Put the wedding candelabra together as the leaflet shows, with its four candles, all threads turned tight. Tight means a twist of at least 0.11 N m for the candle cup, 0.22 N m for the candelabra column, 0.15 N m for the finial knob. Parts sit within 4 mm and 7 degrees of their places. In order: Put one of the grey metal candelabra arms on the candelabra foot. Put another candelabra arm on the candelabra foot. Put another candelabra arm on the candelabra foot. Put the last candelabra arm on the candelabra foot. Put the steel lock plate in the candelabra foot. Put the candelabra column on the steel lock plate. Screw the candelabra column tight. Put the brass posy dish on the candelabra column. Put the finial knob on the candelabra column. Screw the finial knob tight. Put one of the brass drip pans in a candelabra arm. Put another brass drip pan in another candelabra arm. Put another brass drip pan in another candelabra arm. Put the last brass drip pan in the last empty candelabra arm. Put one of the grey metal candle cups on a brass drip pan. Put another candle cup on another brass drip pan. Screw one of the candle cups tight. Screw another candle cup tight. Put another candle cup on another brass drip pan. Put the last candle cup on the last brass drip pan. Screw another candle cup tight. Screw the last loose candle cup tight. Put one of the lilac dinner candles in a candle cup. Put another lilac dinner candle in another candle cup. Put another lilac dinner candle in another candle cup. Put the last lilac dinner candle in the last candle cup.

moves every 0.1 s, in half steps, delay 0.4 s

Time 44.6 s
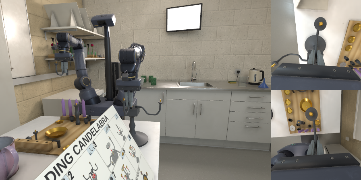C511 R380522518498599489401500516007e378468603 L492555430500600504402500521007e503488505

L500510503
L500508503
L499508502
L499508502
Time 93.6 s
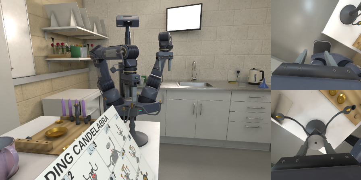C511 R494550442500600500446500584053e443492502 L552522526502599489402500478060e569473609

R498508503
R499508502
R499510502
R499510502
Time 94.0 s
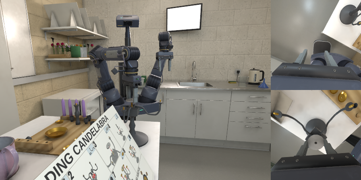C511 R495552443500600500446500584053e442493501 L552522526502599489402500478060e569473609

R499510502
R499510502
R499510502
R499508502
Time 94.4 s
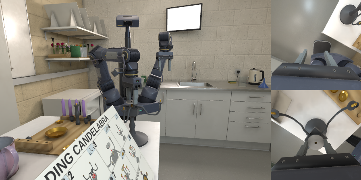C511 R495554443500600500446500584053e442493501 L552522526502599489402500478060e569473609

R498508503
R498506503
R499502502
hold
